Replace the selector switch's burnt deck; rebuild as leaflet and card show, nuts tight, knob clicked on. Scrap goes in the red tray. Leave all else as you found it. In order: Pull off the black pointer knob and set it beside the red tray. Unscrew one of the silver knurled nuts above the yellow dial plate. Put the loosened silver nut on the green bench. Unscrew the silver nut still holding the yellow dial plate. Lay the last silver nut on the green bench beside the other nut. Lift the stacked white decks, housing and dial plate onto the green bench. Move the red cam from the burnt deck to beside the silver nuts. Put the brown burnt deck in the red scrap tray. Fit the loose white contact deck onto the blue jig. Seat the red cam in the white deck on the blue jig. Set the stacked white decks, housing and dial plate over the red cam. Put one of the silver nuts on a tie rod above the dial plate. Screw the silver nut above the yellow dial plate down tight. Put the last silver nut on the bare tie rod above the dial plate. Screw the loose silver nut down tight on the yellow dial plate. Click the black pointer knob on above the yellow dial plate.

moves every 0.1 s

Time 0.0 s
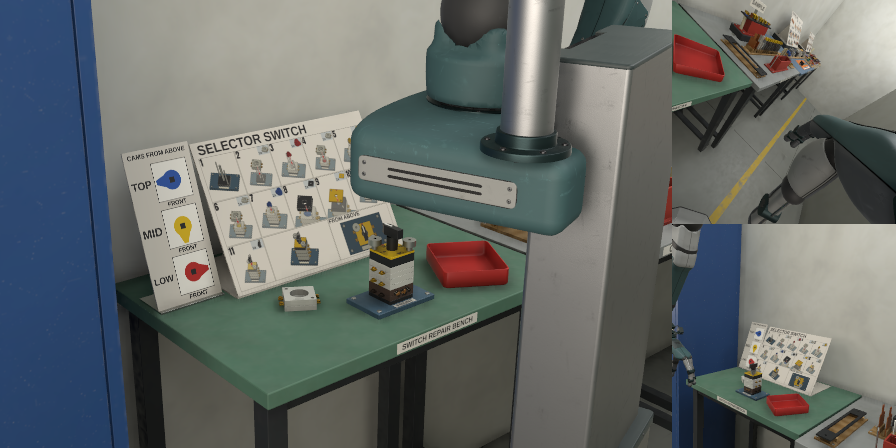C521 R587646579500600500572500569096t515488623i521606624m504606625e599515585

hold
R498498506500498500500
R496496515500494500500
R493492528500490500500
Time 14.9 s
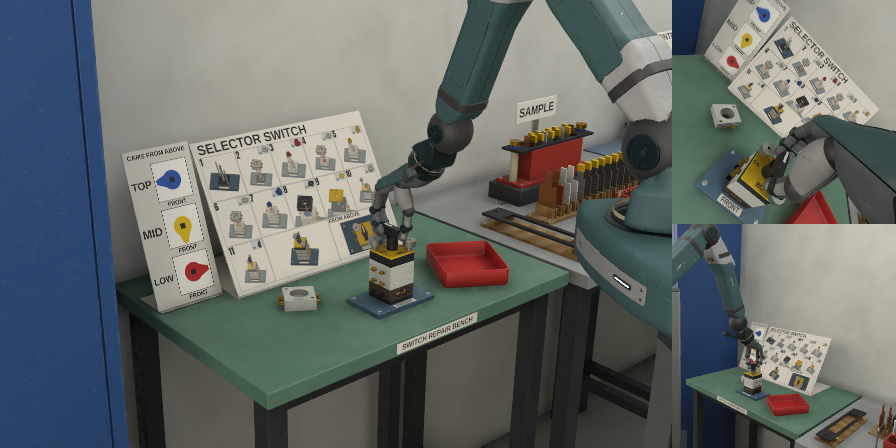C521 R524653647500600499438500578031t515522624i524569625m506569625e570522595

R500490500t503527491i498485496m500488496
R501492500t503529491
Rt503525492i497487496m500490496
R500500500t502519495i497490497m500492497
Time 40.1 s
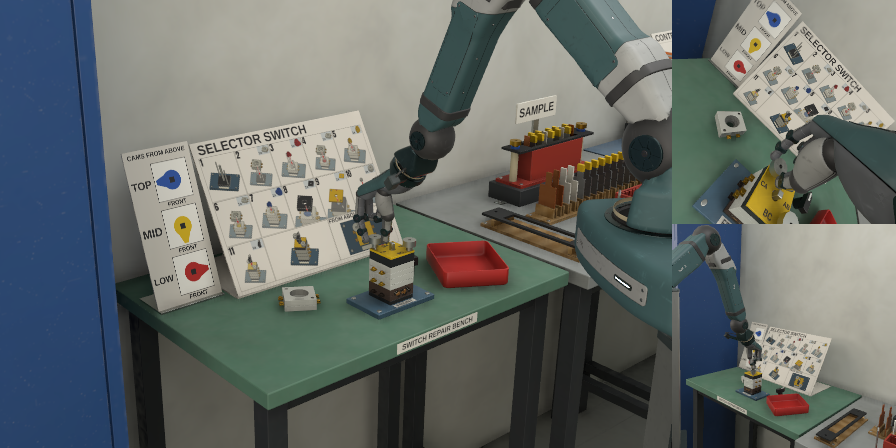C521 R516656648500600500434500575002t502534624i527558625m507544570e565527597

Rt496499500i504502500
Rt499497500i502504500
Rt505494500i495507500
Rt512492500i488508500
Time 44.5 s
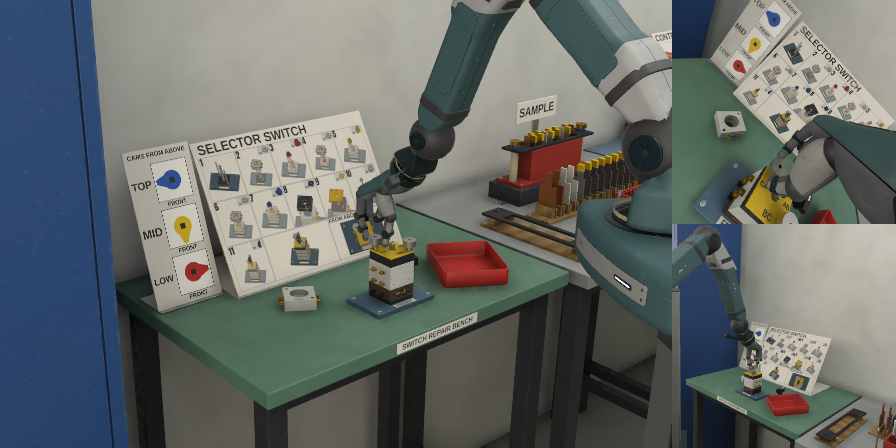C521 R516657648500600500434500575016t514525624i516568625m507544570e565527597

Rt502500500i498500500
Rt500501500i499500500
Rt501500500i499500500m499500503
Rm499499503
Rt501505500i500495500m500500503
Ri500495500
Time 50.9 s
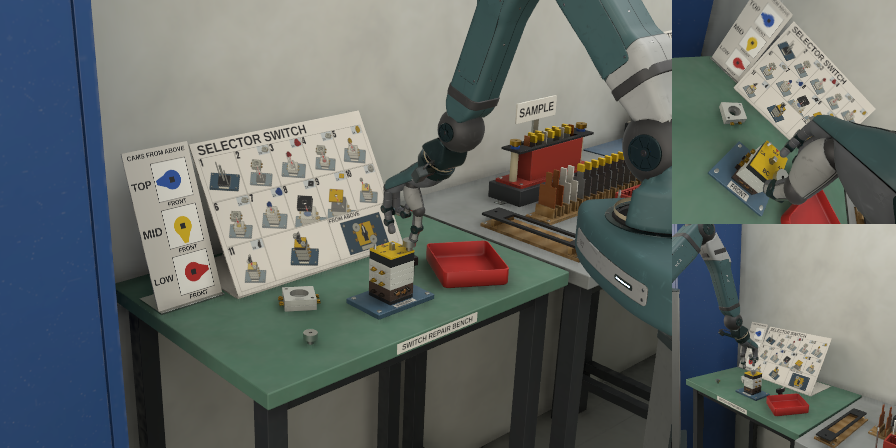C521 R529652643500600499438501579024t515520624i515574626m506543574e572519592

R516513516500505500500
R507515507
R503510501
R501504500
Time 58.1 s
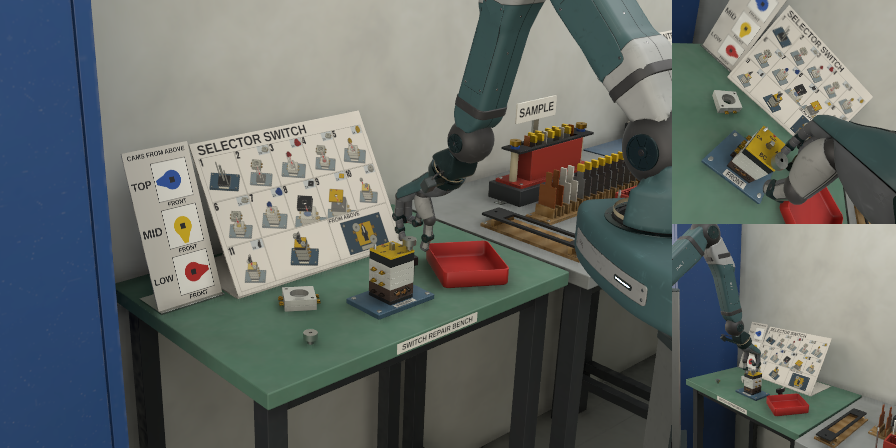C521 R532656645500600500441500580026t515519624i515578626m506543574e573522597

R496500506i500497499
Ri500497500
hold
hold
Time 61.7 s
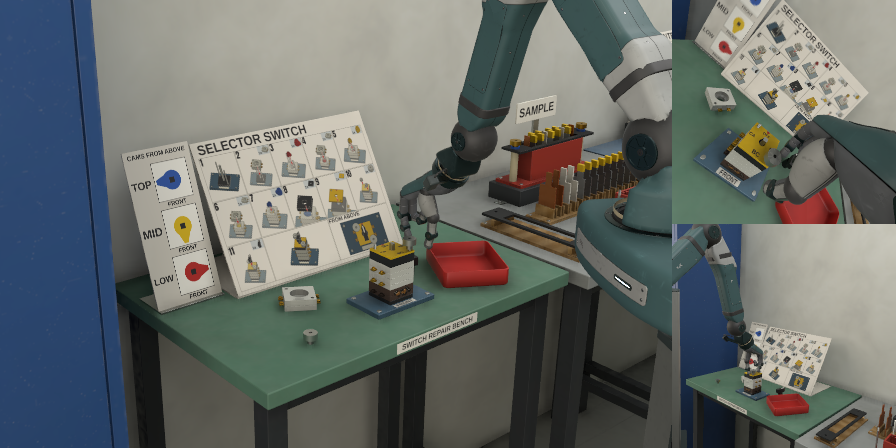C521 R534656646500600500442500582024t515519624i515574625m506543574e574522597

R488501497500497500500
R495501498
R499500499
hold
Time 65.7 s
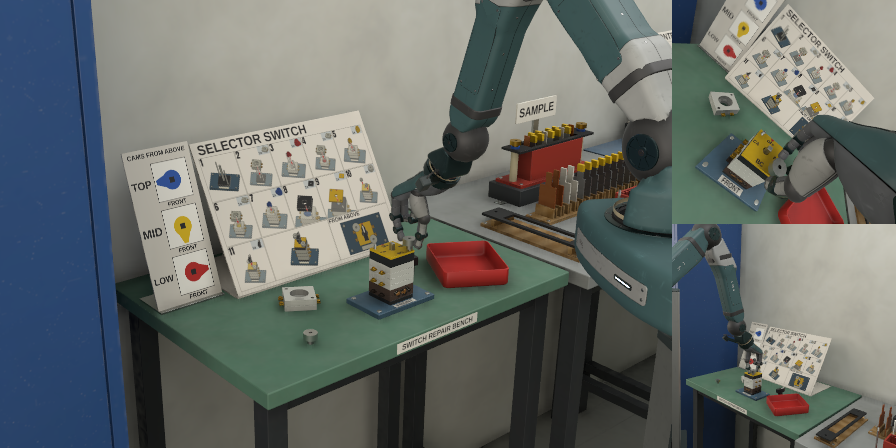C521 R531657647500600500441500580018t516524624i515568625m507544570e572523597

Rt502499500m500500502
Rt501503500i500497500
Rt501508499i501492499
Rt500513498i501487498m500500501
Rt498512498i502488497
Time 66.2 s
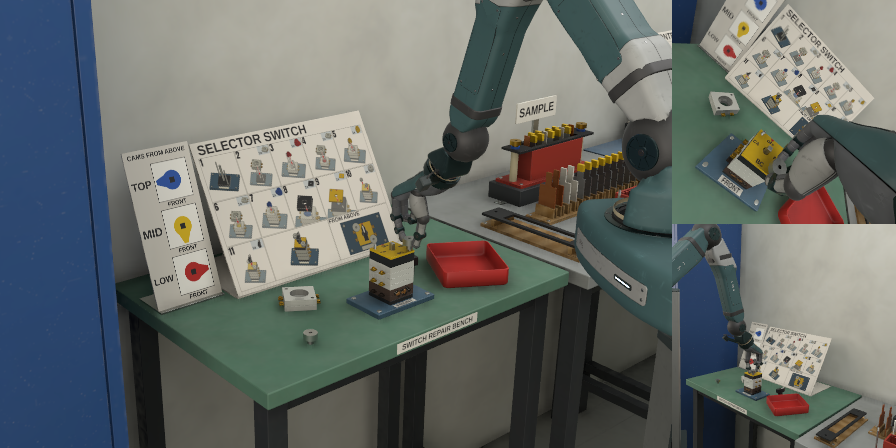C521 R531657647500600500441500580011t517528624i515563625m507544571e572523597

Rt497511498m500500501
Rt497511498i503489497
Rt496511498i503489497
Rt495512498i504489497
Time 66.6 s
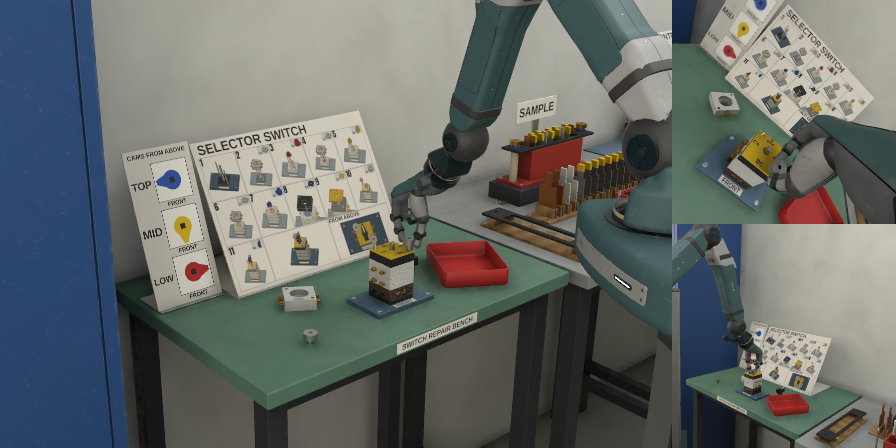C521 R531657646500600500441500580010t513529625i518563625m507544572e572523597

Rt495513497i504488496m500500501
Rt495514497i504487496
Rt497515498i503487497
Ri501487497
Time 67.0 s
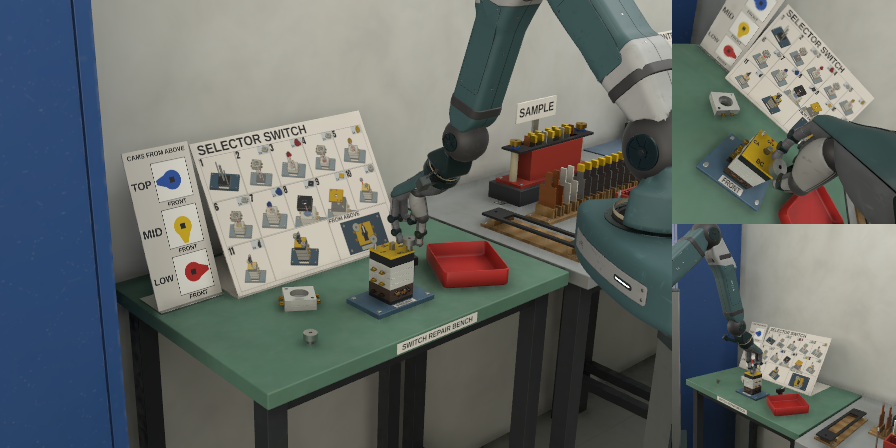C521 R531657646500600500441500580004t505532625i526559625m507544573e572523597

Rt495504500i503497500
Rt495501500i504500500
Rt494499500i504502500
Rt498497500i502504500
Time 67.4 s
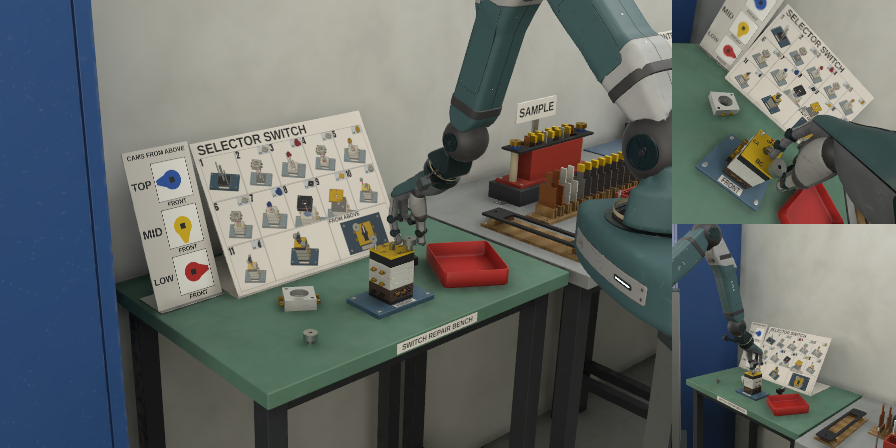C521 R531657647500600500441500581004t498532625i531559625m507544573e572523597

Rt505494500i496507500
Rt512492500i489508500
Rt516493499i485506500
Rt512497499i489502500
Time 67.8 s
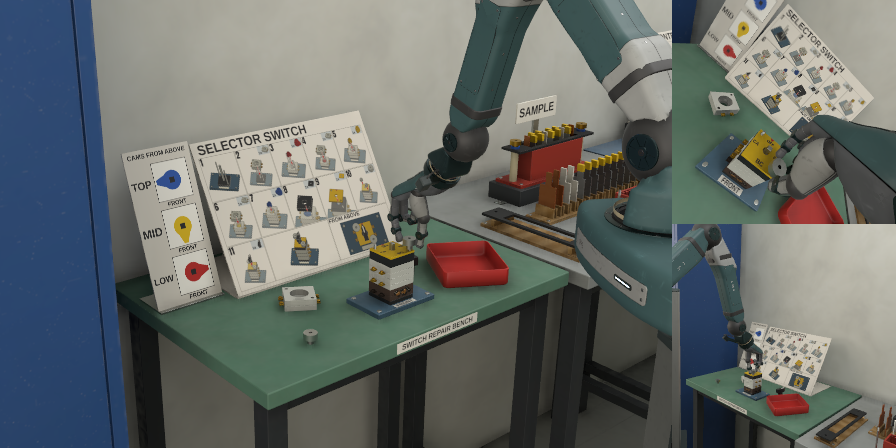C521 R531657647500600500441500580016t513525625i518568625m507544573e572523597

Rt507504499i495495499
Rt502510498i500489498
Rt501513497i502487497
Rt498510498
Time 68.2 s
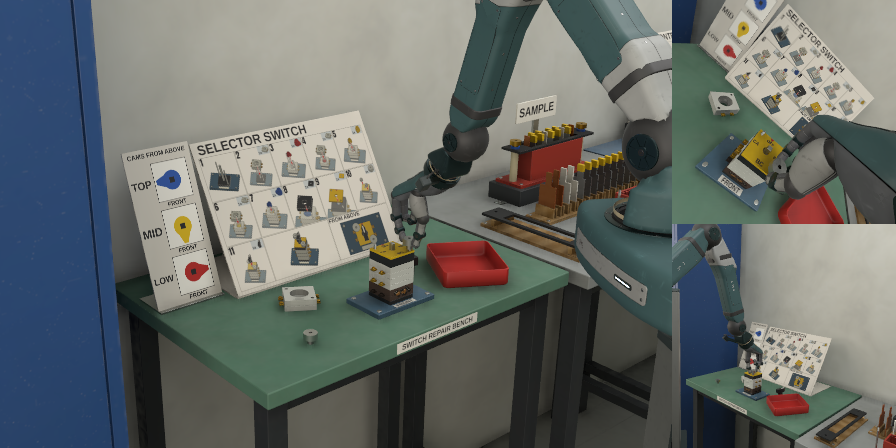C521 R531657647500600500441500580010t517529624i516563625m507544573e572523597

Rt497510498i502489497
Rt496510498i502489497
Rt496511498i504489497
Rt496512498i505489497
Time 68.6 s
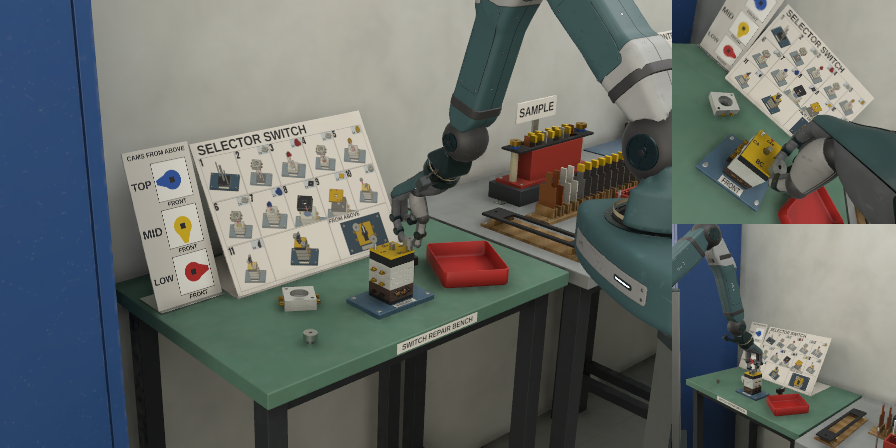C521 R531657647500600500441500580009t512529624i519562625m507544573e572523597

Rt496513498i504488497
Rt497514498i503488497
Rt499514498i501487497
hold
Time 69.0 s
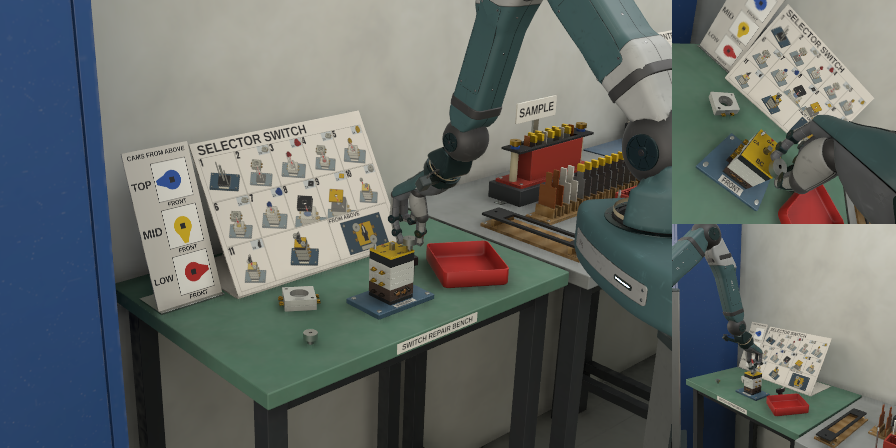C521 R531657646500600500441500580002t503534624i527557625m507544573e572523597

Rt496501500i503500500
Rt495498500i505503500
Rt496497500i504504500
Rt501494500i499506500
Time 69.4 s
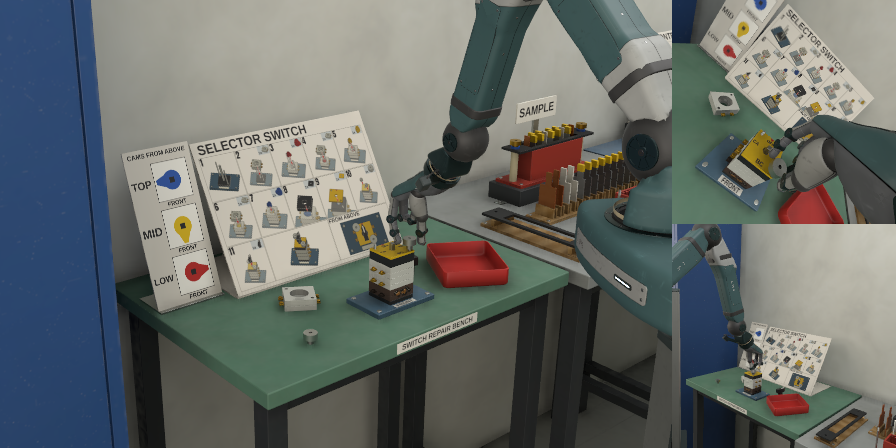C521 R531657647500600500441500580005t499532624i531560625m507544573e572523597

Rt509492500i491508500
Rt515492500i486507500
Rt515495500i487504500
Rt509501499i493498499
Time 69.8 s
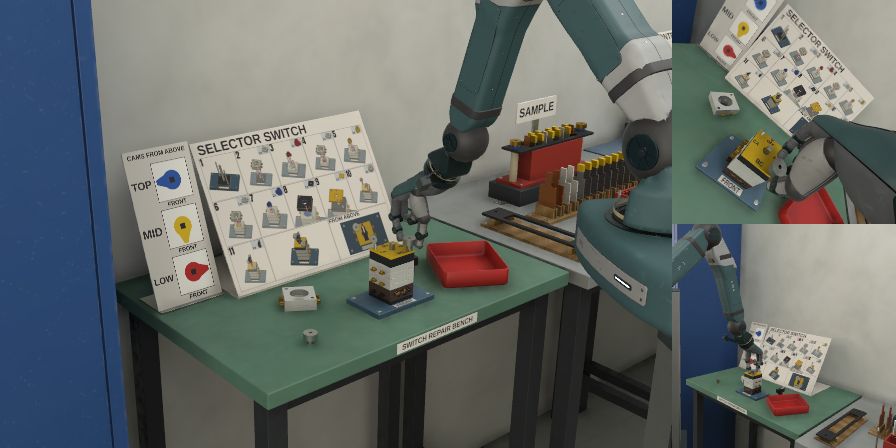C521 R531657647500600500441500580017t515524625i516568625m507544573e572523597

Rt504508498i498491498
Rt501513498i501487498
Rt498511498i502489498
hold
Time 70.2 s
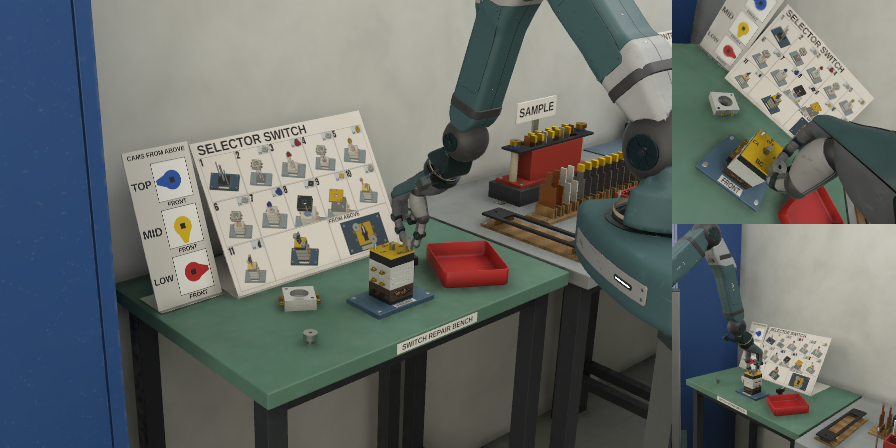C521 R531657647500600500441500580009t515529624i516563625m507544573e572523597

Rt497510498i503490497
Rt497511498i503489497
Rt496512498i504489497
Rt496513498i504489497
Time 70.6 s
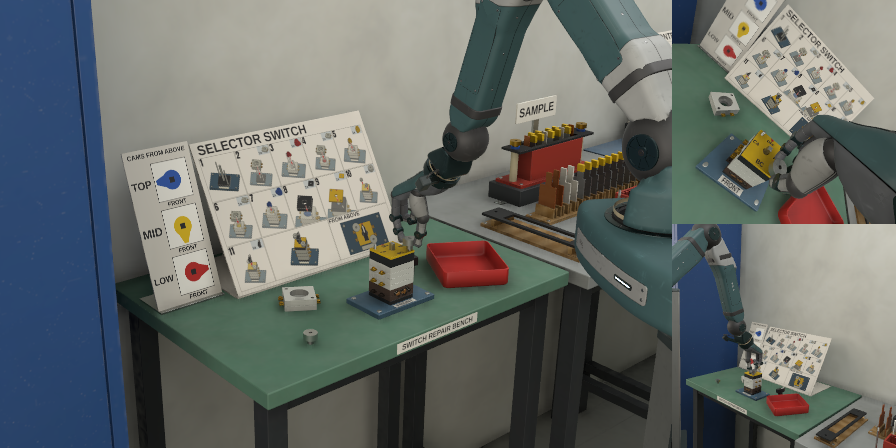C521 R531657646500600500441500580008t510530624i520561625m507544573e572523597

Rt497514498i504488497
Rt499514498i502488497
Rt501514498i501488497
Rt497502500i503498500
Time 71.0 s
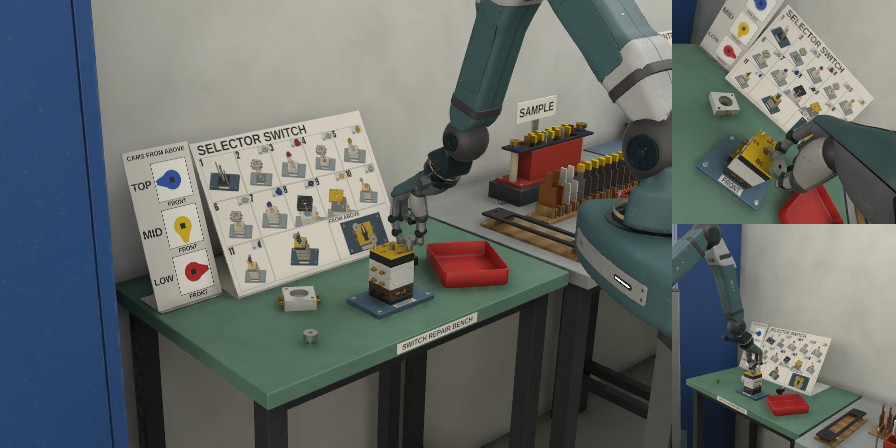C521 R531656646500600500441500580002t502534624i528557625m507544573e572523597

Rt496499500i504501500
Rt496498500i504503500
Rt499496500i501505500
Rt506493500i494508500
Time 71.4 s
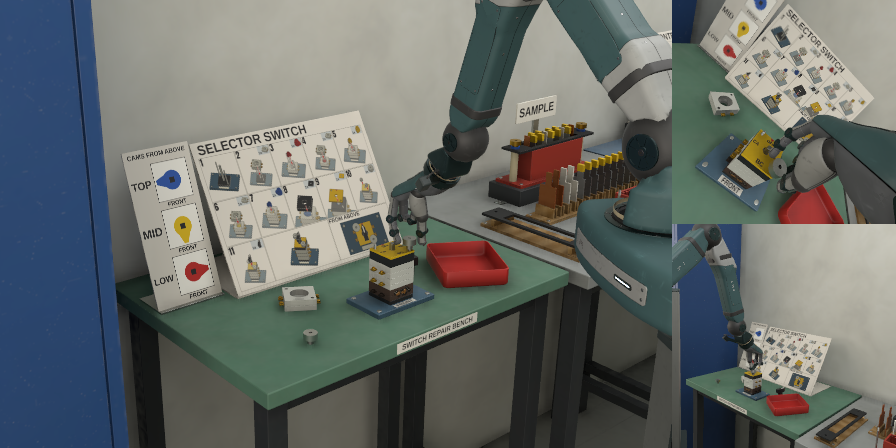C521 R531657647500600500441500580007t499531624i530561625m507544573e572523597

Rt513492500i487508500
Rt516494500i486506500
Rt512499500i491501500
Rt506505499i497494499
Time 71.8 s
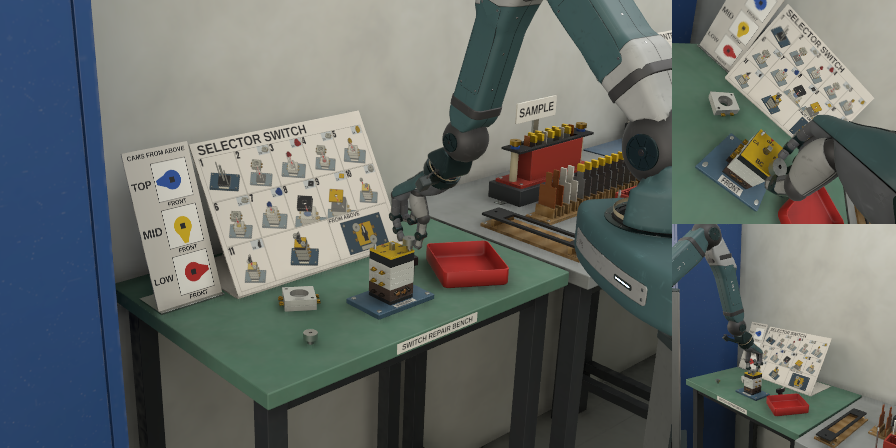C521 R531657647500600500441500580016t516525625i516567625m507544573e572523597

Rt502511498i500488498
Rt500513497i501487497
Rt497511497
Ri502489497
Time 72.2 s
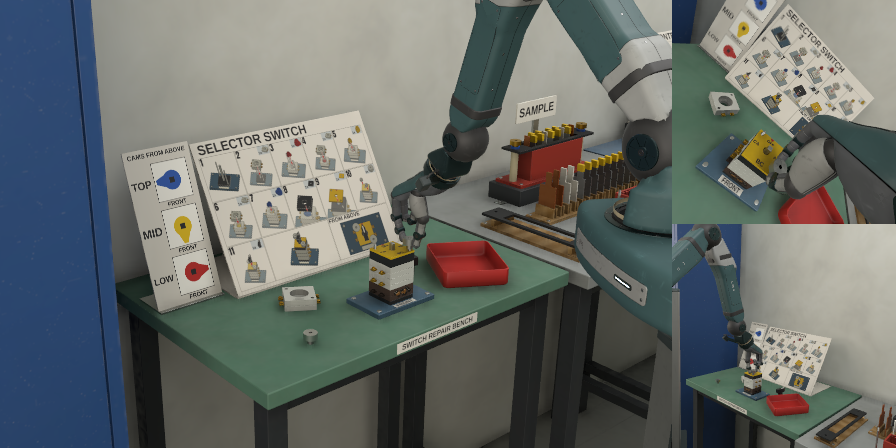C521 R531657646500600500441500580010t515529624i515563625m507544573e572523597

Rt496511498i503489497
Rt496512498i505489497
Rt496513498i505488497
Rt496514498i504488497
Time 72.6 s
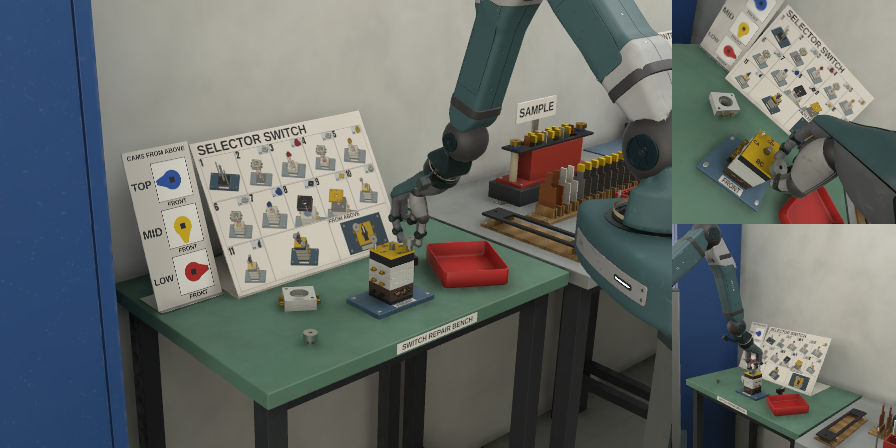C521 R531657646500600500441500580008t509530625i522561625m507544573e572523597

Rt498514498i503487497
Rt499515498
Ri499488497
Rt496501500i503500500
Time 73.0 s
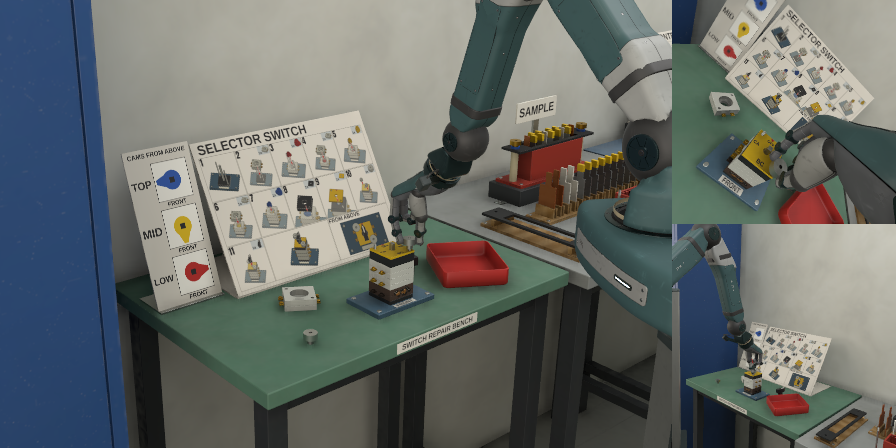C521 R531657646500600500441500580000t502535624i528556625m507544573e572523597

Rt495497500i505503500
Rt497496500i503505500
Rt503494500i498507500
Rt511492500i490508500
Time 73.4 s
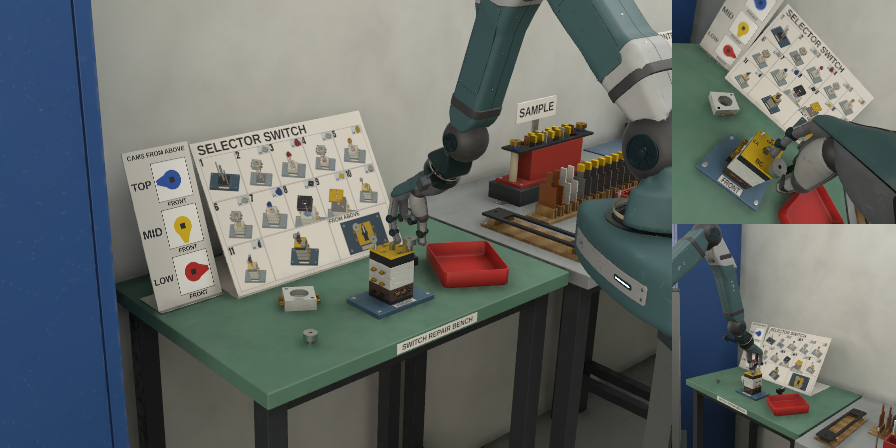C521 R531657647500600500441500580009t501530625i529563625m507544573e572523597

Rt515492500i485507500
Rt514496500i488503500
Rt508502499i494497499
Rt503510498i499490498
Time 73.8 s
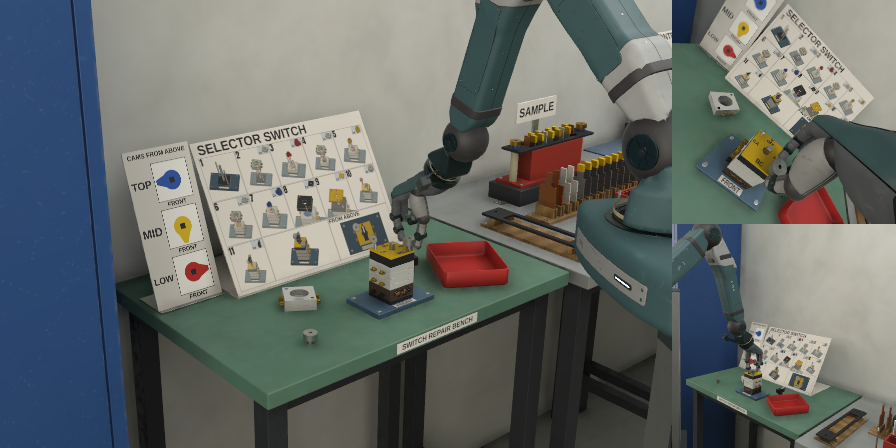C521 R531657647500600500441500580014t516526624i515566625m507544573e572523597

Rt501513497i501487497
Rt498511498i502489498
hold
Rt497510498
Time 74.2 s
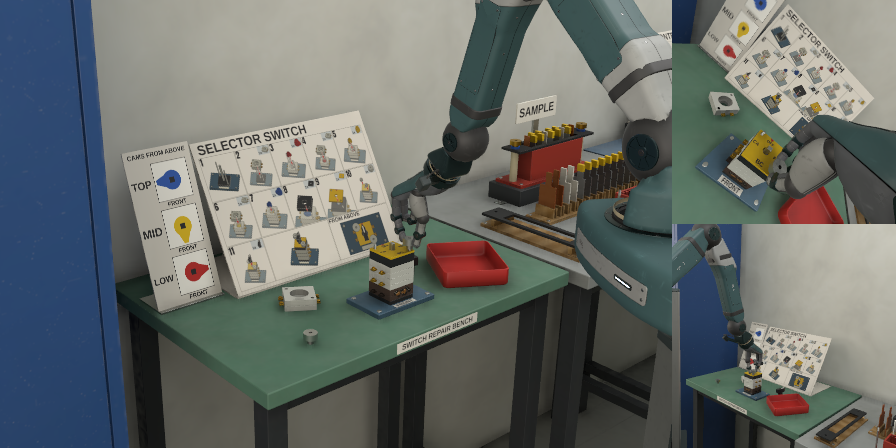C521 R531657647500600500441500580009t515529624i516562625m507544573e572523597

Ri502490497
Rt498511498i503490497
Rt498511498
Rt498511497i503489496
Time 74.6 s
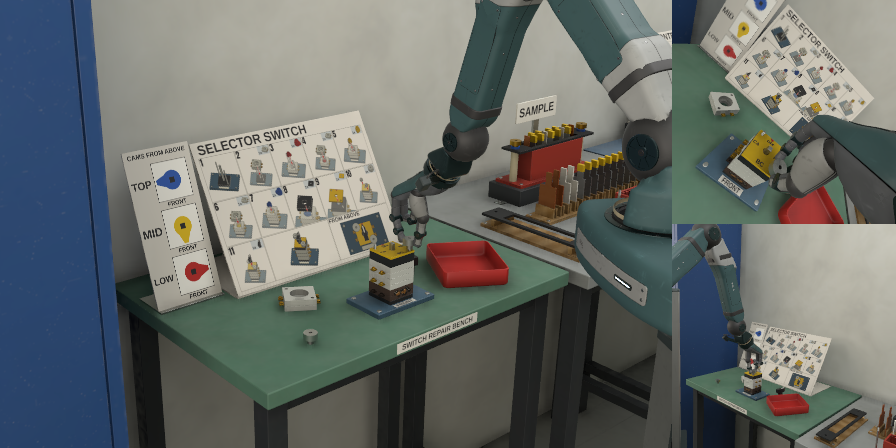C521 R531657646500600500441500580008t511530624i519562625m507544573e572523597

Rt499512497
hold
Rt499499500i502501500
Rt498496500i503505500
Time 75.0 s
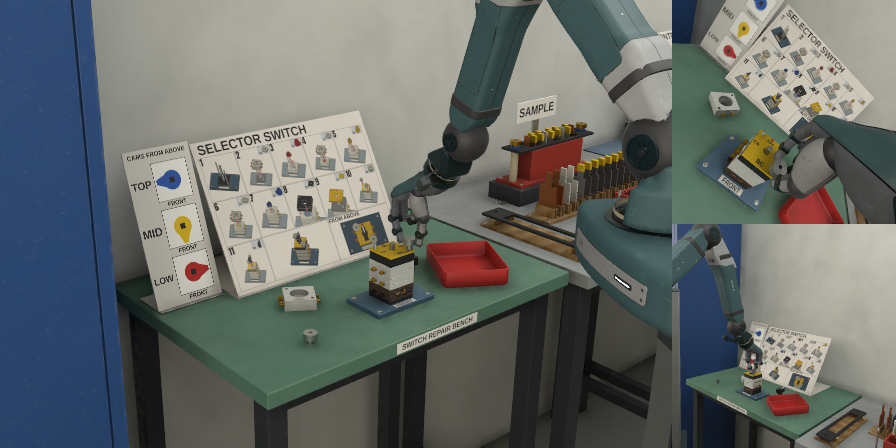C521 R531657646500600500441500580009t508529624i523562625m507544573e572523597

Rt498496500
Rt500496500i499504500
Rt505497500i495504500
Rt508497500i492503500
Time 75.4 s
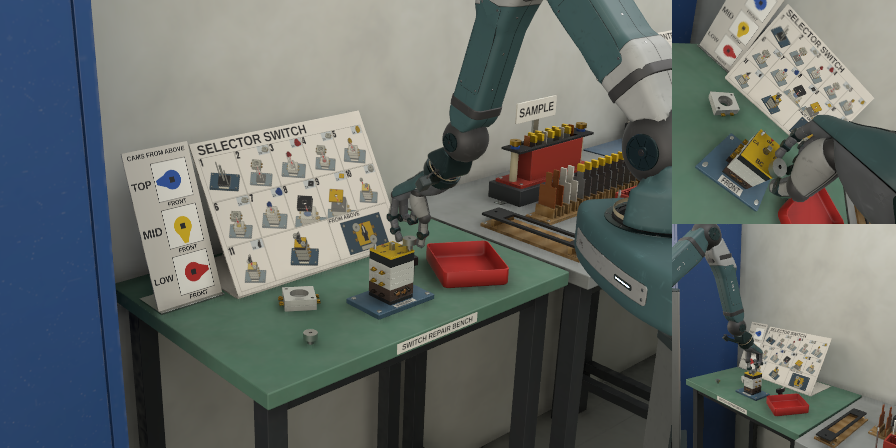C521 R531657647500600500441500580016t510525624i521567625m507544573e572523597

Rt509498500i493502500
Rt506502500i496498500
Rt503508499i499492499
Rt501513498i501487498
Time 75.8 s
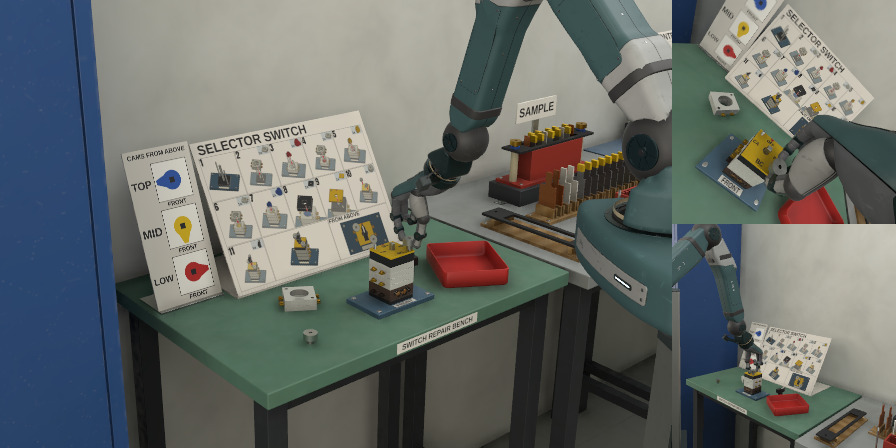C521 R531657647500600500441500580011t517528624i515564624m507544573e572523597

Rt498512498i502487498
hold
hold
Rt499510498
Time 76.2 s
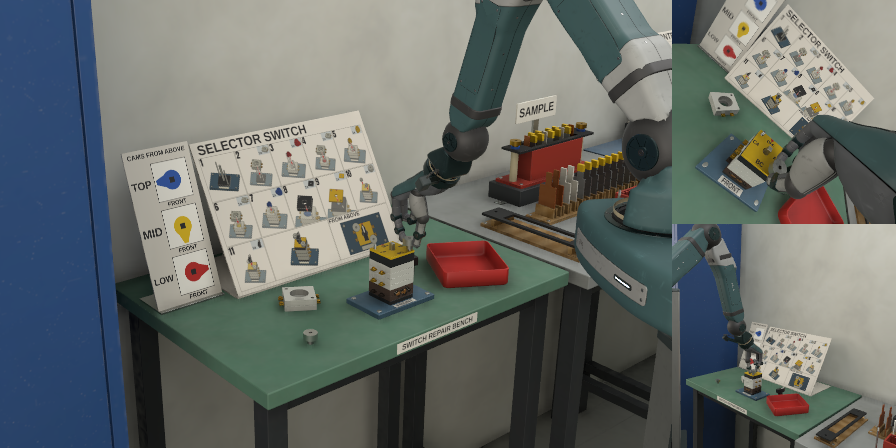C521 R531657647500600500441500580009t514529624i516562625m507544573e572523597

hold
hold
Rt499510497
hold
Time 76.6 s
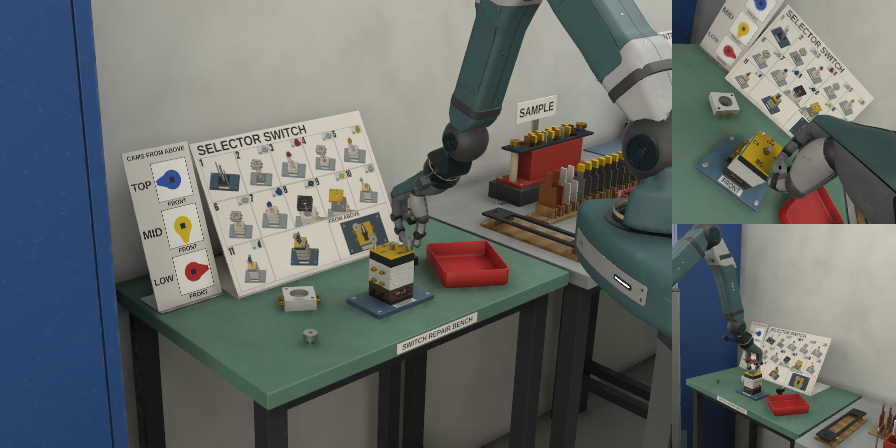C521 R531657646500600500441500580009t514529624i516562625m507544573e572523597

hold
Rt502510498i501491497
Rt502505499i501495498
Rt501498500i500502499
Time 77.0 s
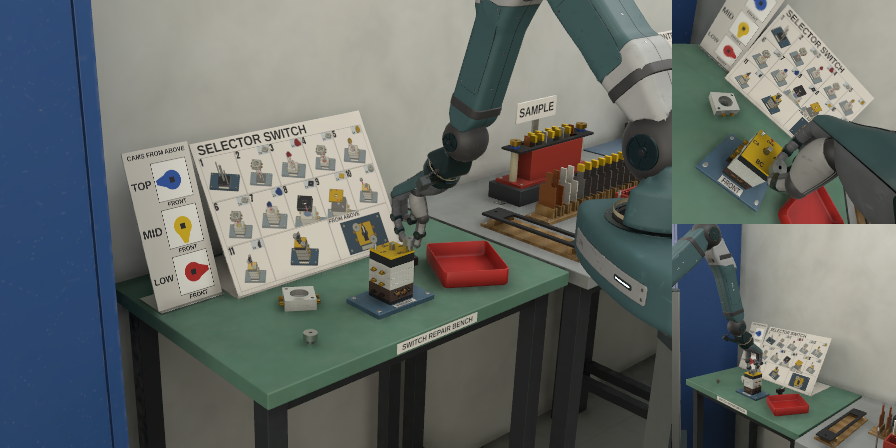C521 R531657647500600500441500580010t514529624i516563625m507544573e572523597

Rt500494500i500506500
Rt500495500
hold
Rt501499500
Ri499500500
Rt499500500i499500500
Rt500501500i499501500m500500501
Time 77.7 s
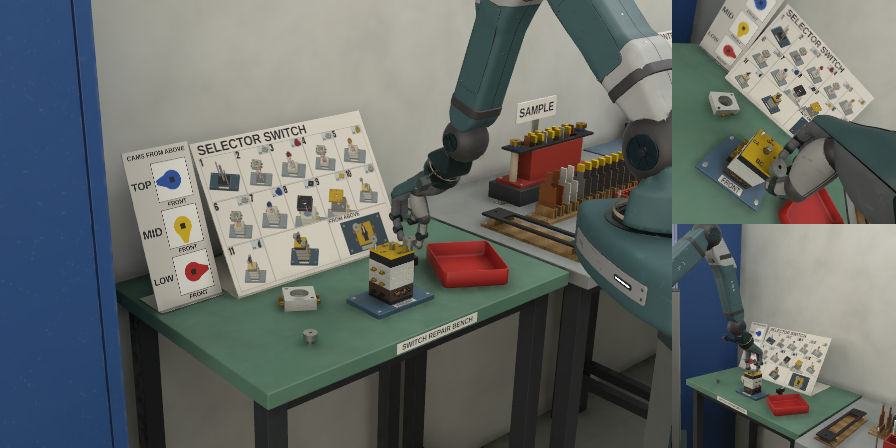C521 R531657647500600500441500580017t514524624i515569625m507544574e572523597

hold
Rm499500501
Rt500505500i500491500
hold
Rt500505500i500496500
Rt501500500
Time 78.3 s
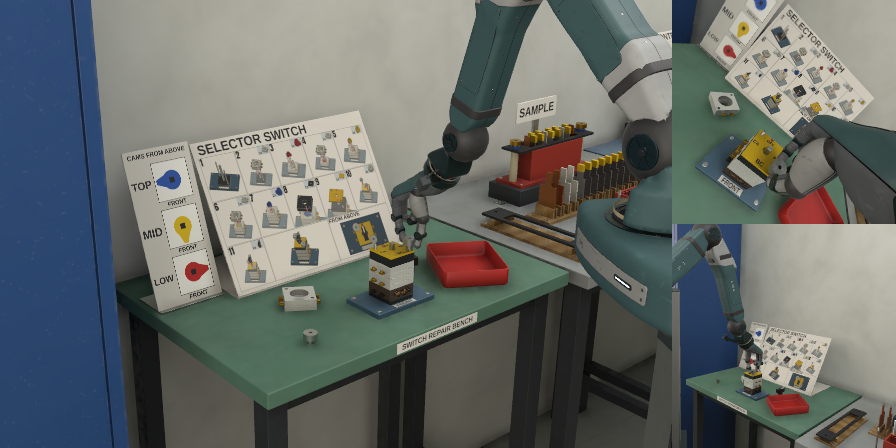C521 R531657647500600500441500580011t515528625i515563626m506544574e572523597

Rt501504499i501496499m500500499
Rt501508498i501491498m500500497
R500498500t500509498i501491498
R500496500i501491498m500500497
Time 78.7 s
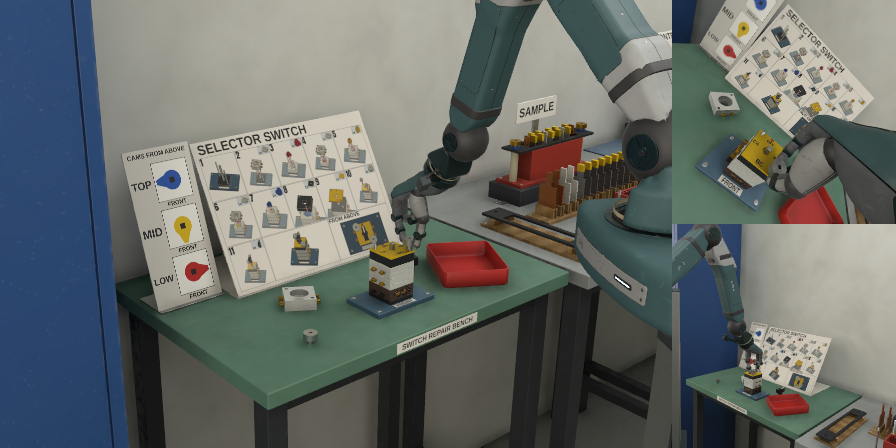C521 R531656647500600500441500580010t515528624i515562625m506544572e572523597

R501494500t501509498m500500497
R501494500i501491497m500500497
R500494500m500500497
R500496500
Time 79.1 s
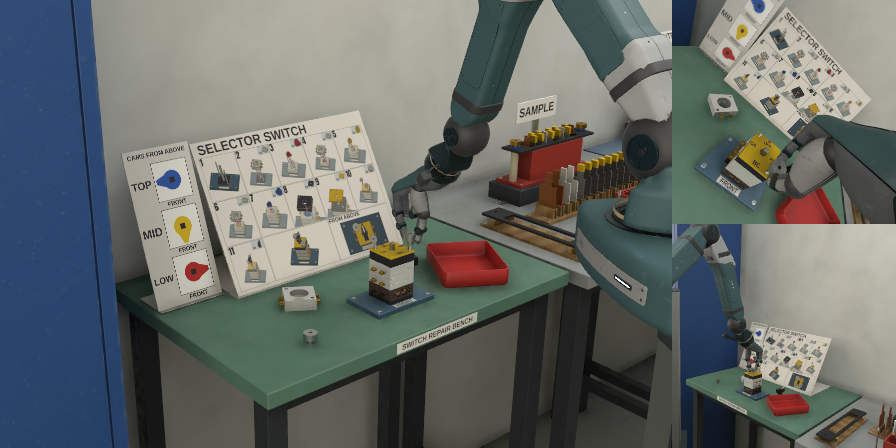C521 R531654647500600500441500581010t515528624i515561625m506544568e573521596

R500498500t501510498m500500497
hold
Rm500500497
R500499500
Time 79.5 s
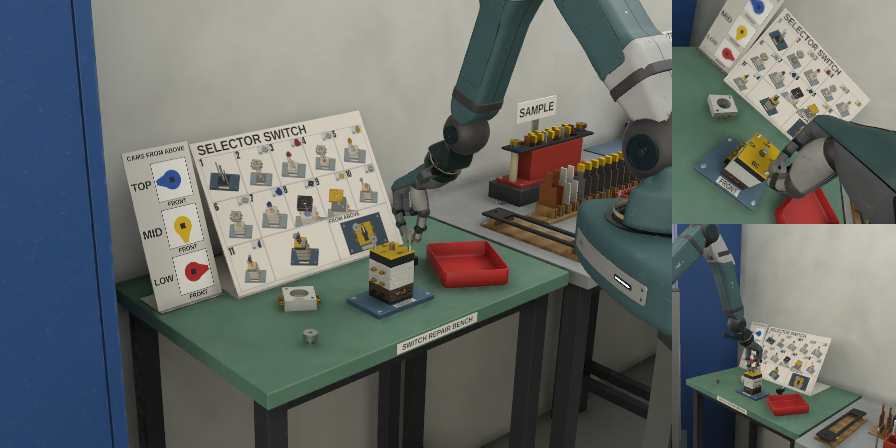C521 R531654647500600500441500581010t515528624i515562625m506544565e573521596

R496495498500499501500m500501497
R490489495500498501500
R478494488500494500500
R464505480500490500500
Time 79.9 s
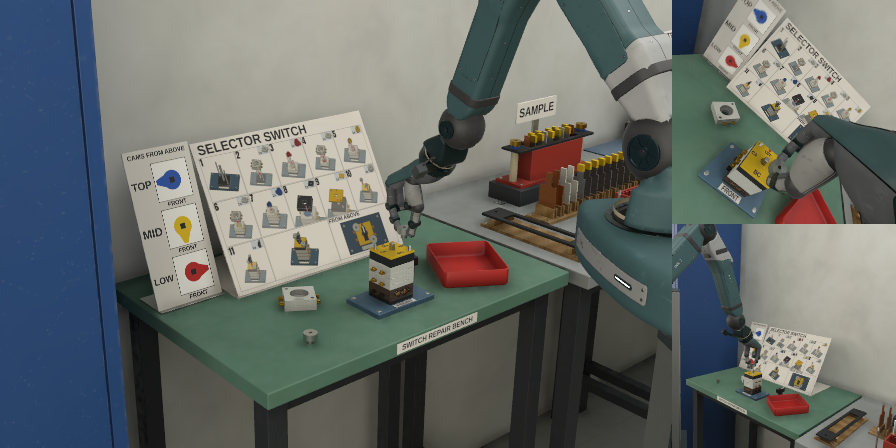C521 R527651644500600500438500578010t515528624i515562625m506545562e572520593

R456516476500489500500
R453521475500489500500
R453522474500489500500
R452522473500489501500
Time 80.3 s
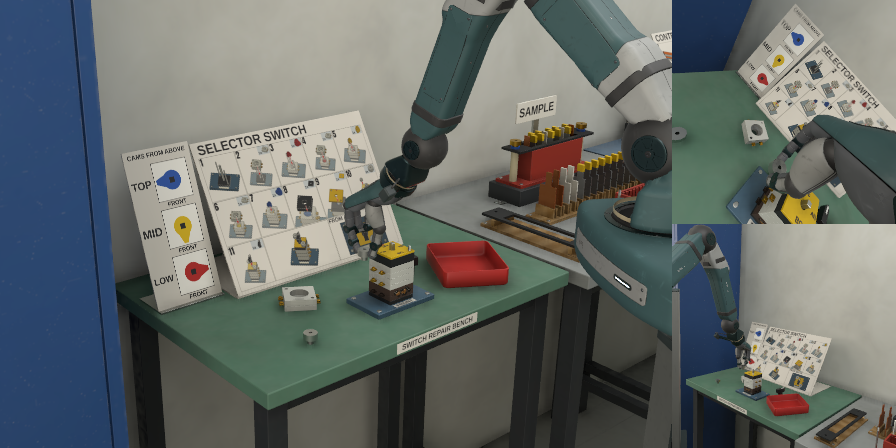C521 R508659635500600500425500567010t515529624i515562625m506545562e560527592

R452522473500489501500
R452522473500490500500
R452522473500490500500
R453522473500491501500
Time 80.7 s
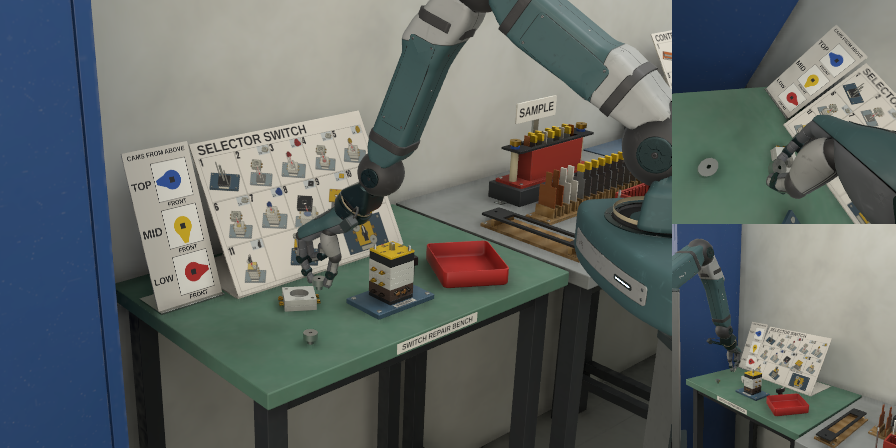C521 R487668625501600500416500554010t515529624i515562625m506545562e547537590

R455522474500492501500
R458522476500492501500
R468521481500494501500
R481519488500497501500
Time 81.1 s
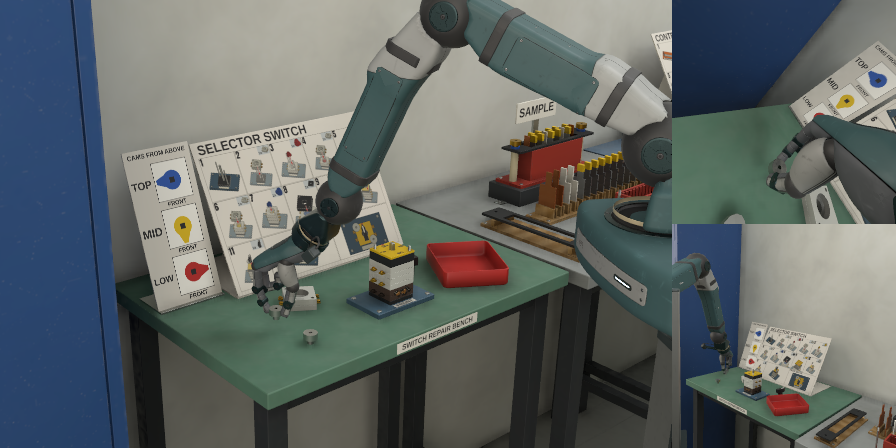C521 R470678615500600500411500545010t515529624i515562625m506545562e537549586

R491515495
R497512498t500509498i501492498
R500508499500500500500t500504499i500497499
Rt500499500i500501500
